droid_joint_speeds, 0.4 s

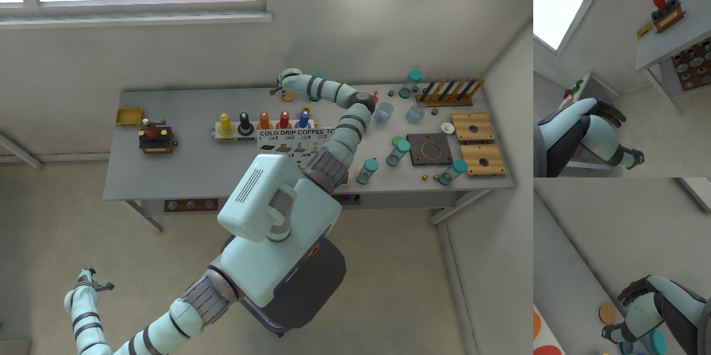R joints 19 81 -30 92 66 -64 78, 463 -545 216, 0 0 -100, 82 -58 0, 44, tips 13 11 105, 17 67 105, 3 68 105. L joints 14 80 -38 89 85 -31 12, 434 493 141, 0 0 -100, -99 13 0, 51, tips 13 -8 105, 18 -71 106, 4 -71 105. Torso joints 350. Base. Camera -130 178 1419, 28 -29 -92, -74 -68 -1

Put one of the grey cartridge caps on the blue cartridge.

[0.01, -0.01, 0.00, 0.00, 0.00, -0.01, 0.00, 0.45, 0.000, 0.000, 0.000, 0.000, 0.000, 0.000, 0.000, 0.000, 0.000, 0.01, -0.01, 0.00, -0.01, 0.01, 0.00, -0.01, 0.37, 0.000, 0.000, 0.000, 0.000, 0.000, 0.000, 0.000, 0.000, 0.000, 0.000, -0.227, -0.207, 0.162]
